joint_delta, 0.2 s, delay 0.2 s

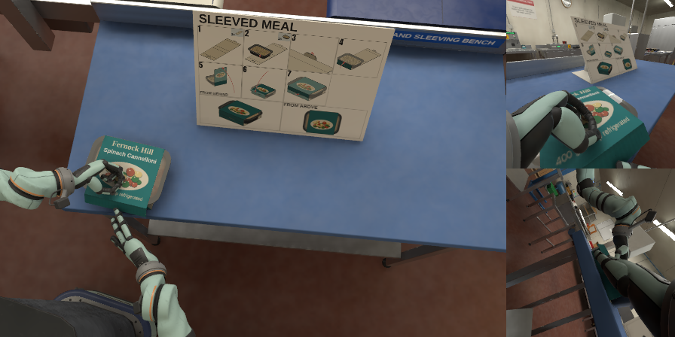R joints 5 60 -1 138 -131 46 148, 433 -208 875, 51 19 -84, 43 79 44, 26, tips 47 87 63, 23 120 81, 2 132 82. L joints 80 28 -56 101 60 -69 116, 528 -140 946, -8 -71 -70, -99 11 0, 0, tips 16 -34 89, 16 -41 91, 6 -38 53. Torso joints 170. Base. Camera 364 -505 1963, 28 8 -96, 30 -95 1

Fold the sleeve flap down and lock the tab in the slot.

R532494474470497504489497t500500500i500500500m504495505 L498497498495498503497500t502484490i503515488m500500500 B500500500
